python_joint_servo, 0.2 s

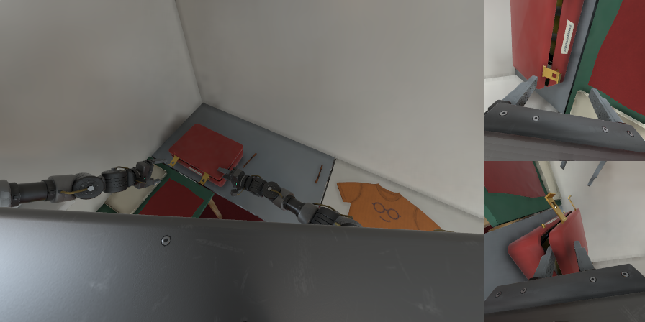R joints 16 5 -57 63 -13 10 -70, 454 126 116, 41 88 -25, 23 17 96, 36. L joints 38 72 -95 104 5 -15 -22, 429 413 158, 57 -29 -77, -68 35 -64, 100. Torso joints 945. Base. Head 3 61. Camera 116 4 862, 48 3 -88, 5 -100 0
right.servo_j([0.287, 0.093, -1.000, 1.107, -0.220, 0.174, -1.221])
right.gripper.move(0.036)
left.servo_j([0.655, 1.256, -1.660, 1.812, 0.080, -0.258, -0.389])
left.gripper.move(0.100)
torso.move(0.945)
base.move(0.000, 0.000, 0.000)
head.move(0.053, 1.066)

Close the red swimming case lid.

right.servo_j([0.282, 0.113, -1.008, 1.126, -0.217, 0.170, -1.237])
left.servo_j([0.654, 1.256, -1.660, 1.813, 0.080, -0.259, -0.389])
